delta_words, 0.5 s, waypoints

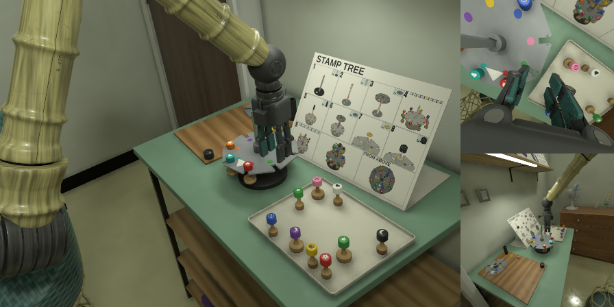R 18 636 982, -1 100 1, 74 1 -68, 40. Base. Camera 779, -8 54 84, 99 15 0

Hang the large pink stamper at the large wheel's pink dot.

R right 89 down 34 near 32 tipright 1 B500500500
